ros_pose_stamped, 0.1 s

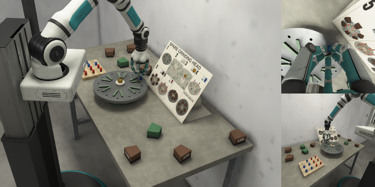R 415 448 122, 0 0 -100, 38 -93 0, 22, tips 0 -19 146, 18 -6 146, 11 15 146, -11 15 146, -17 -6 146. Base. Camera 475 -1098 1082, -3 81 -58, 100 5 2
pose: {position: {x: 0.4154, y: 0.4476, z: 0.1224}, orientation: {x: -0.981, y: -0.192, z: -0.001, w: 0.002}}
gripper: {position: 0.0220}
thumb: {thumb_x: 0.0000, thumb_y: -0.0188, thumb_z: 0.1463}
index: {index_x: 0.0177, index_y: -0.0062, index_z: 0.1459}
middle: {middle_x: 0.0115, middle_y: 0.0155, middle_z: 0.1464}
ring: {ring_x: -0.0110, ring_y: 0.0153, ring_z: 0.1460}
little: {little_x: -0.0173, little_y: -0.0057, little_z: 0.1459}
base: {forward: 0.0000, left: 0.0000, turn_left: 0.000}

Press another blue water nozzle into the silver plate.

pose: {position: {x: 0.3741, y: 0.4785, z: 0.1278}, orientation: {x: -0.981, y: -0.192, z: -0.001, w: 0.002}}
gripper: {position: 0.0236}
thumb: {thumb_x: 0.0000, thumb_y: -0.0197, thumb_z: 0.1462}
index: {index_x: 0.0180, index_y: -0.0059, index_z: 0.1467}
middle: {middle_x: 0.0122, middle_y: 0.0165, middle_z: 0.1465}
ring: {ring_x: -0.0118, ring_y: 0.0165, ring_z: 0.1461}
little: {little_x: -0.0185, little_y: -0.0063, little_z: 0.1460}
base: {forward: -0.0001, left: -0.0001, turn_left: 0.000}
